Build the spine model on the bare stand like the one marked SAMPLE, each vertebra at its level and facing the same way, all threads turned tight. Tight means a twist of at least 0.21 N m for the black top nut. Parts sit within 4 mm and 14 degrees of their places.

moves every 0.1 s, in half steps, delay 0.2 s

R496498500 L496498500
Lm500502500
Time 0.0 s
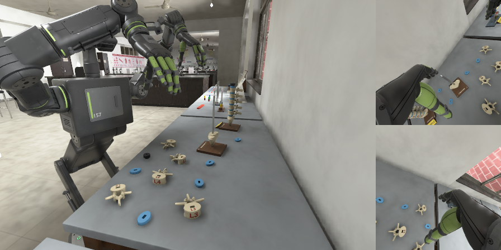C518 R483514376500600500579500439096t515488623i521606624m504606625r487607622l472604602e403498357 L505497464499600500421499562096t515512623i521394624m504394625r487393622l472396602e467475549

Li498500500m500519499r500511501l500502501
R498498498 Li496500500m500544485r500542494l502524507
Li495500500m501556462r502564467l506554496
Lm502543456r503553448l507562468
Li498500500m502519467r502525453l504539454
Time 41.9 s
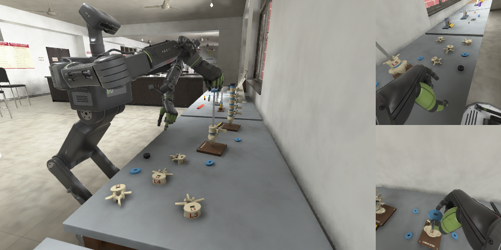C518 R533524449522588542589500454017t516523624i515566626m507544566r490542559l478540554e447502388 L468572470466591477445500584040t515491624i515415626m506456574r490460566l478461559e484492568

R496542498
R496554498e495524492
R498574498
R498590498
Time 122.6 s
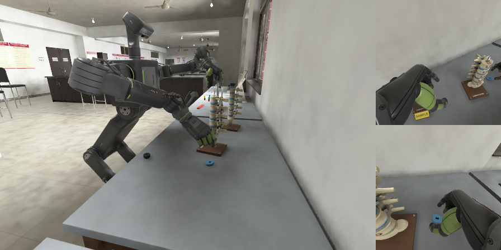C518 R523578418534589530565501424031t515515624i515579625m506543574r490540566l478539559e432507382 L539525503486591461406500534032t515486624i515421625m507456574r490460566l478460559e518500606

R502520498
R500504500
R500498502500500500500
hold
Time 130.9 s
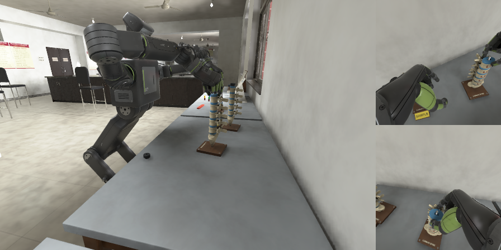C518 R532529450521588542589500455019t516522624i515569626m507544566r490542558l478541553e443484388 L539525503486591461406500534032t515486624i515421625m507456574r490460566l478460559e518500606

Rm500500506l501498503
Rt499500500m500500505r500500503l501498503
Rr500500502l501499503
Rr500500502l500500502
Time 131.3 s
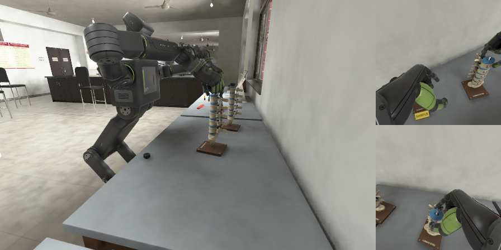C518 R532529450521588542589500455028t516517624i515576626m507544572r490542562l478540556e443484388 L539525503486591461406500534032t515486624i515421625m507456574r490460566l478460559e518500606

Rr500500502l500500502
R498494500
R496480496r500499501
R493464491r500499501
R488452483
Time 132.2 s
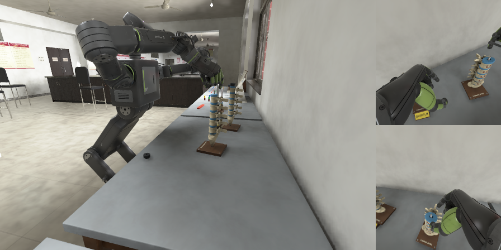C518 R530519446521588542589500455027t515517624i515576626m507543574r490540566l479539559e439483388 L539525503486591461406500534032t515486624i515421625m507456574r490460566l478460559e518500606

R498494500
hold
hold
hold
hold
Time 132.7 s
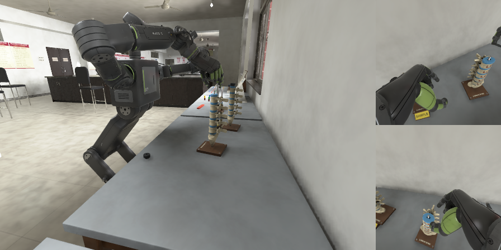C518 R529516445521588542589500455027t515517624i515576626m507543574r490540566l479539559e437483387 L539525503486591461406500534032t515486624i515421625m507456574r490460566l478460559e518500606

Rt500497501i500505501m499500505
Rt500488502i502514502m498505523
Rt500478500i505524500m498528544
Rt500475498i507522498m500552544
Rt500482497i505515497m503553528
Rt500490498m501539508
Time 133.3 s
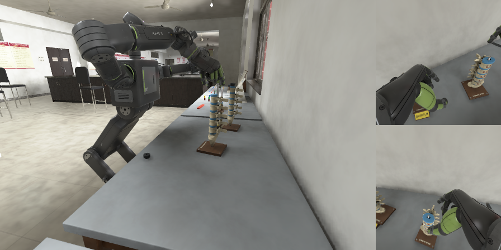C518 R529516445521588542589500455058t515502626i519596627m506555608r490540566l479539559e437483387 L539525503486591461406500534032t515486624i515421625m507456574r490460566l478460559e518500606

Ri502503499m501519501
hold
hold
R483504488496486500500t500508502i500489501m500491500
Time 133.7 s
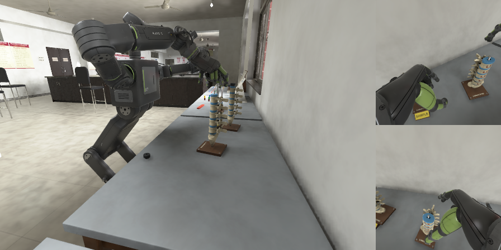C518 R529516445521588542589500455096t515488623i523606624m507605625r490540566l479539559e437483387 L539525503486591461406500534032t515486624i515421625m507456574r490460566l478460559e518500606

R467512475494468501500t500511501i500486501m500488499
R448524463490448501500t500515501i500487500
R433532457486434501500t500511500i500489500m500488500
R426542459482426500500t500511500i500488500m500487501
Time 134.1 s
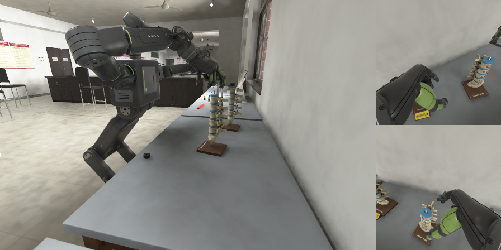C518 R525519441514590542595500469084t515496625i524593626m507597625r490540566l479539559e433487385 L539525504486591461406500534032t515486624i515421625m507456574r490460566l478460559e518500606

R422550468482424498500t500512500i500488500m500488500
R421558476481422496500t500512500i500490500m500488500
R420564482483422494500t500510500i500495500m500495500
R416570488483422492500t500502500i500497500m500495500
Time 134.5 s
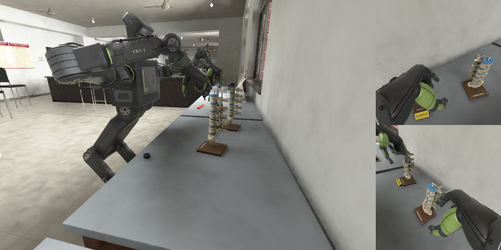C518 R508529433493594533597500523055t515511625i524580625m507583625r490540566l479539559e421498382 L539525503486591461406500534032t515486624i515421625m507456574r490460566l478460559e518500606

R413574493485422489500t500502500m500497500
R413580499487424487500i500498500
R412586503489424487500t500507499i500496499m500496499r500500498l500500499
R410590507490424485500t500502500i500499500m500499500r500500501l501500500
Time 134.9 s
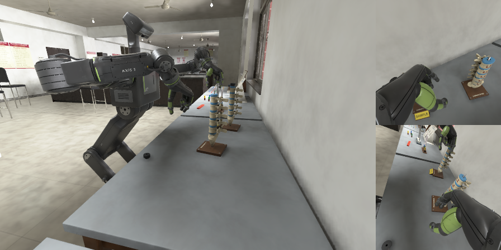C518 R489545430485598515570499572045t515516625i524576625m507576625r490540566l479539559e412505382 L539525503486591461406500534032t515486624i515421625m507456574r490460566l478460559e518500606

R410590507492424485500i500501500r500500501
R410592507494424484500l500500501
R414590507496428484500
R426586505499436486500
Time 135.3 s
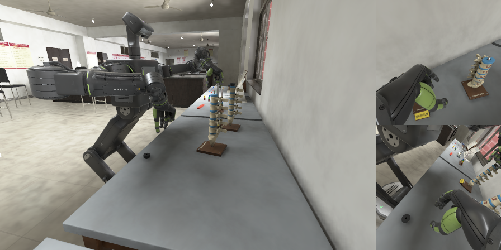C518 R470564431491600502521500598040t515519624i524574625m507575625r490540566l479539559e404509383 L539525503486591461406500534032t515486624i515421625m507456574r490460566l478460559e518500606

R442578504501450488500
R464562504501470492500
R484542502500486496500
R496520500500494500500
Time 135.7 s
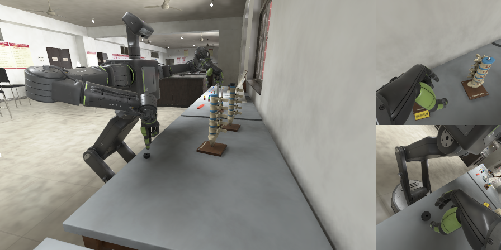C518 R456583432500600500479500598041t515519625i524575625m507575625r490540566l478539560e400511384 L539525503486591461406500534032t515486624i515421625m507456574r490460566l478460559e518500606

R498506502
hold
hold
hold
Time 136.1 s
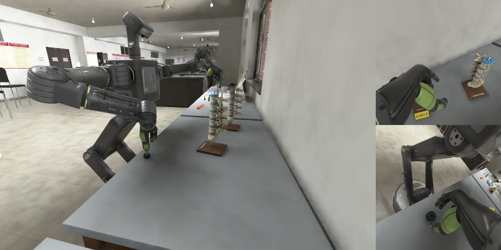C518 R455587432500600501474500597041t515519625i524575625m507575625r490540566l478539560e401511383 L539525503486591461406500534032t515486624i515421625m507456574r490460566l478460559e518500606

hold
hold
R502496502
hold
R500498502
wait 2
R498512498
R497526494498500500500
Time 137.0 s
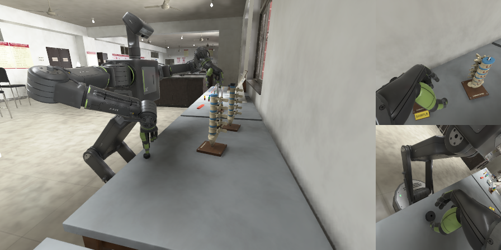C518 R455587432500600500475500597041t515519625i524575625m507575625r490540566l478539560e402511383 L539525503486591461406500534032t515486624i515421625m507456574r490460566l478460559e518500606

R497530494
R498524498
R500512500
hold
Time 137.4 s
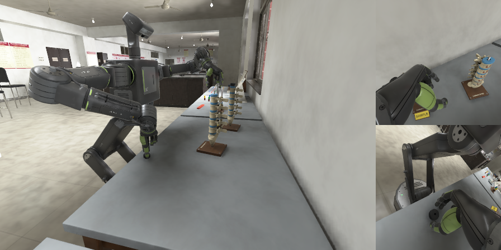C518 R455591431500600500474500597041t515519625i524575625m507575625r490540566l478539560e403511383 L539525503486591461406500534032t515486624i515421625m507456574r490460566l478460559e518500606

R498498502
hold
hold
hold
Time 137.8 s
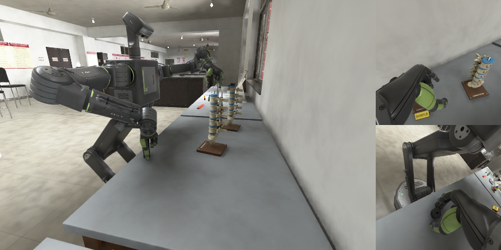C518 R455593431500600500475500597041t515519625i524575625m507575625r490540566l478539560e404511383 L539525503486591461406500534032t515486624i515421625m507456574r490460566l478460559e518500606

Rt500506500i500495500m500495500
hold
R500498502i500495500m500495500
Rt500505500i500495500m500495500
Rt500505500i500495500m500495500
Ri500495500m500495500
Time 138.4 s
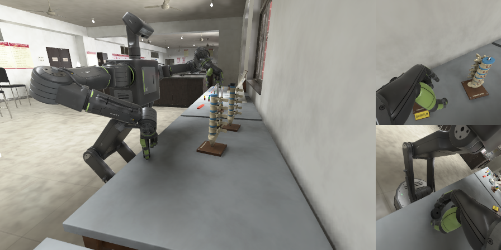C518 R455593431500600500475500597031t515524625i524570625m507570625r490540566l478539560e404511383 L539525503486591461406500534032t515486624i515421625m507456574r490460566l478460559e518500606

Rt500500499i500495500m500499500
Rt501507498i500498499m500497499r500500499l501500499
Rt501514496i499496498m499495497r500500497l501500497
Rt502517496i499495498m499494497
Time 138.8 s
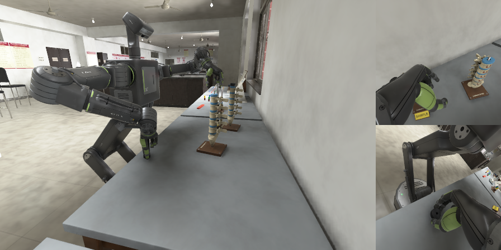C518 R455593431500600500475500597025t515526625i524566626m507566626r490540566l478539560e404511383 L539525503486591461406500534032t515486624i515421625m507456574r490460566l478460559e518500606

Rr500500497
Ri499493498m500493498r500500497l501500497
hold
Rt501514496i499492498r500500497
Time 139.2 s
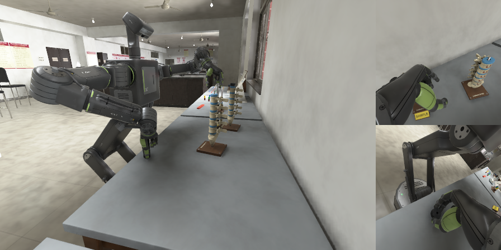C518 R455593431500600500475500597022t515529624i524567625m506566625r490540563l479539557e404511383 L539525503486591461406500534032t515486624i515421625m507456574r490460566l478460559e518500606

Rr500500497l500500498
Rt501515496l500500498
Rr500501497l500500498
Rm500492497l500501498
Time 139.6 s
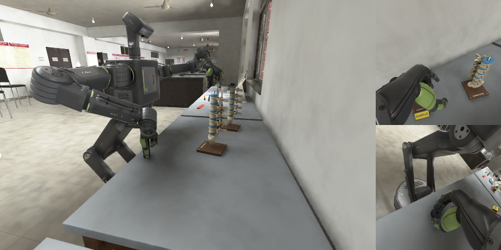C518 R455593431500600500475500597022t515529624i524566625m506566625r490540560l479539554e404511383 L539525503486591461406500534032t515486624i515421625m507456574r490460566l478460559e518500606

R498482502
R500458502
R509430505500498500500t502516495i498492498r499501499l500501499
R525410512
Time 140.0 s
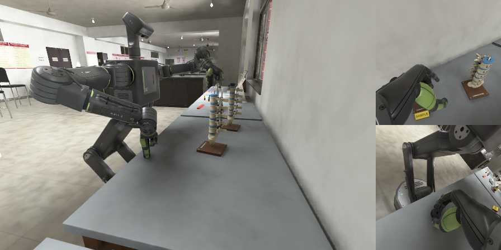C518 R455592431500600500475500597022t515529624i524566625m506566625r490541557l479540552e404511383 L539525503486591461406500534032t515486624i515421625m507456574r490460566l478460559e518500606

R544398518500496500500
R559396524500496500500r500502499l500501500
R569394527500496500500e579474490 Le498500500
R573394527500496502500
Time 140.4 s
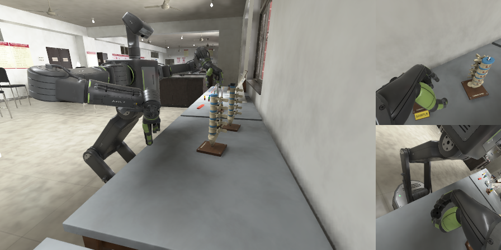C518 R460575433501600500473500596022t515529624i524566625m506566625r490542556l478541551e404510383 L539525503486591461406500534032t515486624i515421625m507456574r490460566l478460559e518500606

R575392527500496500500
R573396529500494500500
R573398529500494500500
R575400531500496500500e591444523
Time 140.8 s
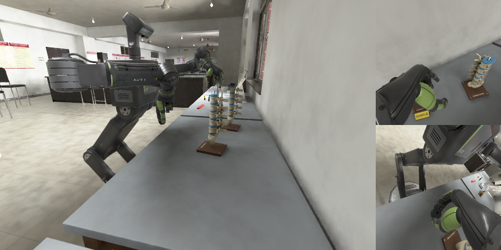C518 R476552437500600500470500595022t515529624i523566625m506566625r490543556l478542551e421503381 L539525503486591461406500534032t515486624i515421625m507456574r490460566l478460559e518500606

R580404532500496500500e590442531
R584410532500494500500e593446541
R590416533500494500500e593452549
R596424536500494500500e597454561
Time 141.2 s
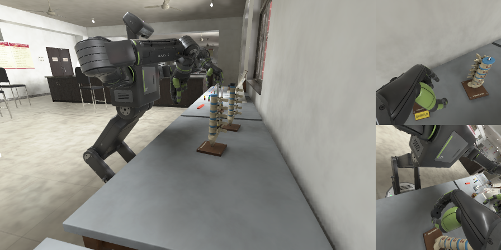C518 R493531443500600500467500594022t515529624i523566625m506566625r490543556l478542551e441492385 L539525503486591461406500534032t515486624i515421625m507456574r490460566l478460559e518500606

R602438538500494498500e602462572
R611458539500494498500e601474582
R609482539500494498500e597488589
R600506536500494498500e587502588
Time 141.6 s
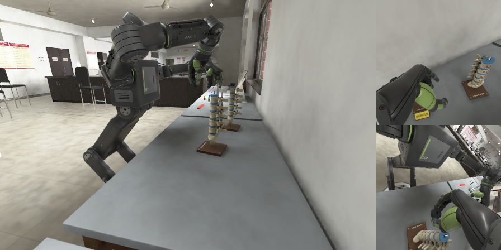C518 R514515450500600500462500593022t515529624i523566625m506566625r490543556l478542551e462483398 L539525503486591461406500534032t515486624i515421625m507456574r490460566l478460559e518500606

R577520526500496498500e568512572
R552522517e545512552
R529516507498498498500
R510508501
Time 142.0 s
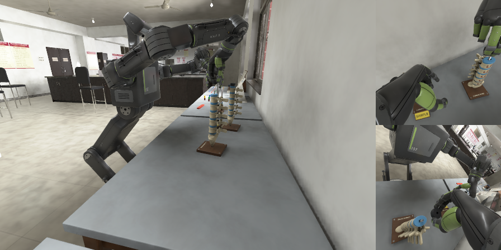C518 R536515457500600500458499591022t515529624i523566625m506566625r490543556l478542551e480482415 L539525504486591461406500534032t515486624i515421625m507456574r490460566l478460559e518500606

hold
hold
hold
hold
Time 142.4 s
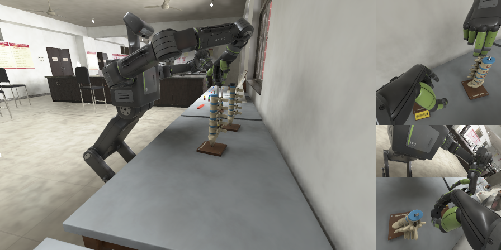C518 R540517459500600500457500590022t515529624i523566625m506566625r490543556l478542551e484483419 L539525504486591461406500534032t515486624i515421625m507456574r490460566l478460559e517500606

hold
R496498498
R494498497
hold
hold
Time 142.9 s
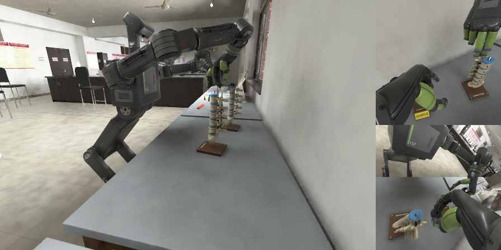C518 R539518458500600499457501590022t515529624i523566625m506566625r490543556l478542551e483483419 L539525504486591461406500534032t515486624i515421625m507456574r490460566l478460559e517500606

Rt501515496
hold
hold
hold
hold
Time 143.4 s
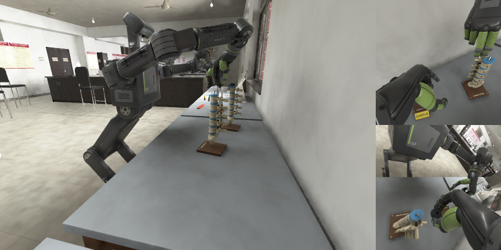C518 R539518458500600499457501591022t515529624i523566625m506566625r490543556l478542551e483483419 L539525504486591461406500534032t515486624i515421625m507456574r490460566l478460559e517500606

R482502482502500500500
R468506465
R464510459
R470512467
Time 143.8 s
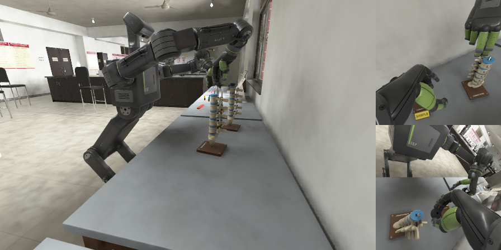C518 R538518457500600500457500590022t514529624i523566625m506566625r490543556l478542551e482483417 L539525504486591461406500534032t515486624i515421625m507456574r490460566l478460559e517500606

R482514482
R493514495
R498508502
hold
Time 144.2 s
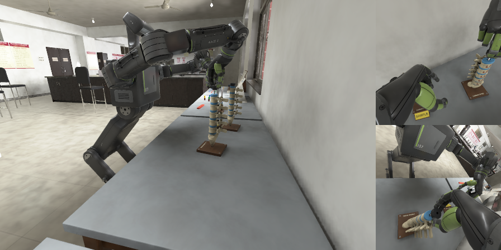C518 R532521450500600500457500590022t514529624i523566625m506566625r490543556l478542551e477485409 L539525503486591461406500534032t515486624i515421625m507456574r490460566l478460559e517500606

hold
hold
hold
hold
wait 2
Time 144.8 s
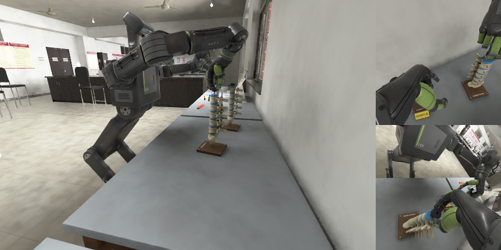C518 R532522450500600500457500590022t514529624i523566625m506566625r490543556l478542551e477486409 L539525503486591461406500534032t515486624i515421625m507456574r490460566l478460559e517500606

hold
R498502500
R498504500
R498506500
R498506500e504496504
R498506500
R496504500
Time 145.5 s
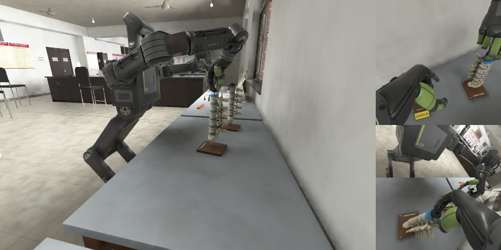C518 R532523450500600500457500590022t514529624i523566625m506566625r490543556l478542551e477487409 L539525503486591461406500534032t515486624i515421625m507456574r490460566l478460559e517500606

R498504500500500500500
R498506500
R498498500
hold
hold
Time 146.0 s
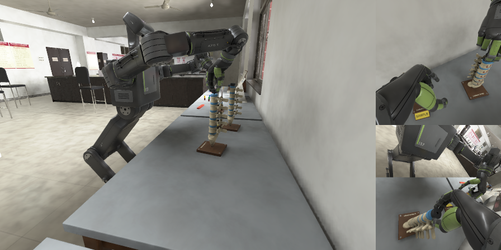C518 R532524450500600500457500590022t514529624i523566625m506566625r490543556l478542551e476486408 L539525504486591461406500534032t515486624i515421625m507456574r490460566l478460559e517500606

hold
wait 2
R498500500500512500500
R498500500498528500500t503518495i499490497m500492497
R498500500498562500500m500491497
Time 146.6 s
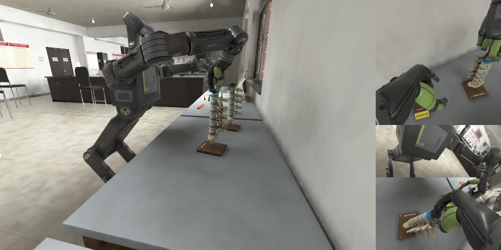C518 R532524450500600500457500590022t514529624i523566625m506566625r490543556l478542551e477486409 L539525503486591461406500534032t515486624i515421625m507456574r490460566l478460559e518500606

R498500500500592500500e432486445
R498498500502608500500
R498498500502608500500e421474456
R498500500502604500500
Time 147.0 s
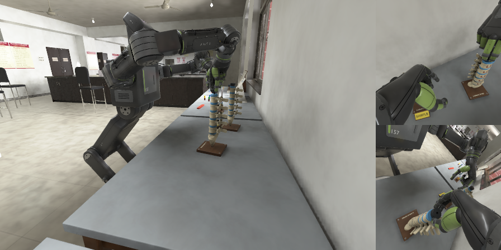C518 R532524450500600499499501600022t515529624i524566625m507565625r490543556l478542551e467485401 L539525503486591461406500534032t515486624i515421625m507456574r490460566l478460559e518500606

R500500502502598500500e441452490
R500498502500594500500
R500500502500588500500e464424526
R500500502500586500500
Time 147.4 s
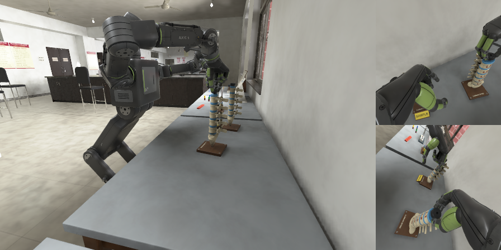C518 R532524450499600500568501573022t515528624i524565625m507565625r490543556l478542551e452477395 L539525503486591461406500534032t515486624i515421625m507456574r490460566l478460559e517500606

R500500502500586500500
R500500500500586500500
R498502500500590500500t503520494i498492498m499493497e525464546
R500502500500598500500e550494535
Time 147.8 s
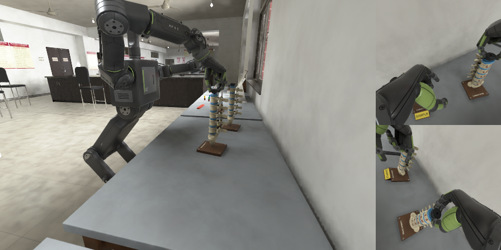C518 R532524450499600499598501518022t515528624i524565625m507565625r490543556l478542551e447461403 L539525503486591461406500534032t515486624i515421625m507456574r490460566l478460559e518500606

R500502500500604500500e562492552
R500502498500610500500
R500502498500612500500
R500502498500612502500e569496581
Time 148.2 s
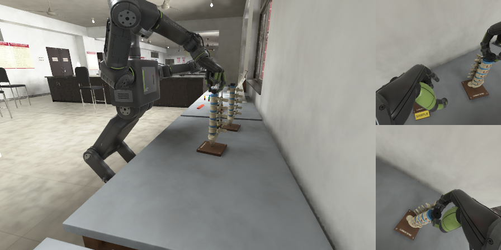C518 R532524451500600500587500451022t514528624i523565625m506565624r490543556l478542551e455456413 L539525504486591461406500534032t515486624i515421625m507456574r490460566l478460559e518500606

R500502498500612502500
R500502498500612502500e568528559
R498502498500590502500e556536537
R498502498502548502500
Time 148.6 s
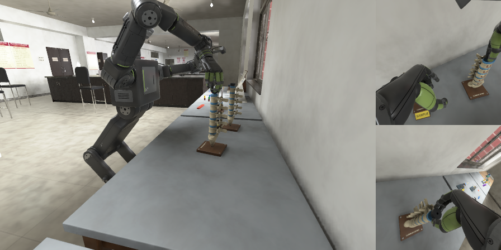C518 R532524451500600500524499403022t513528624i523565625m506565624r490543556l478542551e469454429 L539525504486591461406500534032t515486624i515421625m507456574r490460566l478460559e518500606

hold
hold
Rt506520494
Rt503511497i499496499m500496499
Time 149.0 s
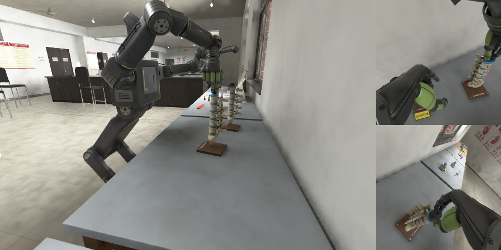C518 R533524451500600499483499401022t513528624i523565625m506565625r490543556l478542551e476458434 L539525504486591461406500534032t515486624i515421625m507456574r490460566l478460559e518500606

R496502498500496502500t500501500i500499500m500499500
R496502498500472502500t500498500i500502500m500502500
R496502498502432502500t500497500i500503500m500504500
R496502500502402502500i500503500m500503500
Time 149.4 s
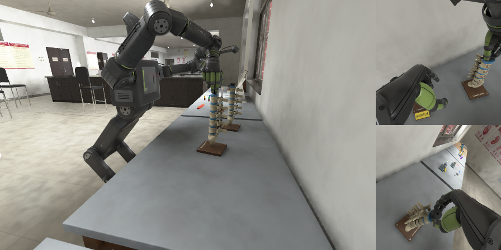C518 R532524451500600499484499401023t513527624i523565625m506565625r490543556l478542551e476458434 L539525504486591461406500534032t515486624i515421625m507456574r490460566l478460559e518500606

R494498501500392500500i500501500m500501500e446500423
R494496501500390500500
R496496500500390500500r500498502l500498502e441528410
R498498500502392500500t501500500i500501500r500498504l500498504
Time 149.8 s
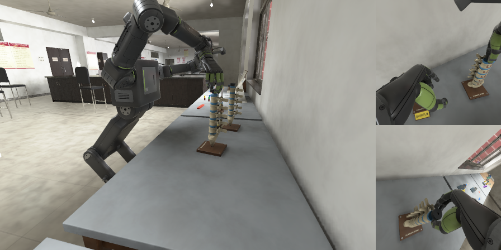C518 R532525450500600499545500411029t513524624i523568625m506568625r490543556l478542551e467457422 L539525504486591461406500534032t515486624i515421625m507456574r490460566l478460559e518500606

R498496500502390500500e447554415
R500496498500394500500l501500502
R500496498500402498500r500500502l501500501
R500498500502410498500m500501500l501500502e482556458
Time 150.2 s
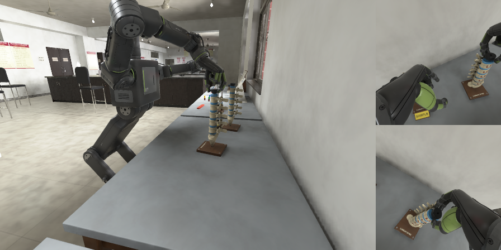C518 R532524451499600500596501471029t514524624i523569625m506568625r490541559l478540554e455465403 L539525503486591461406500534032t515486624i515421625m507456574r490460566l478460559e517500606

R500498500502414500500t501500500r500500503l501499503e499560468
R500496500500414500500r500500503e520576476
R500498498500410500500l500499502e535582486
R498500498500406500500m501500501r500500502l500500502
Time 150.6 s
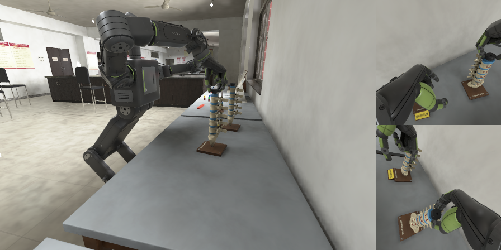C518 R532524451500600499592500539030t514524624i523569625m506569625r490541562l479540556e451478394 L539525503486591461406500534032t515486624i515421625m507456574r490460566l478460559e518500606

R498500500500398498500
R498498502500394498500
R498498502498390498500r500499501e577516550
R498498502498388498500
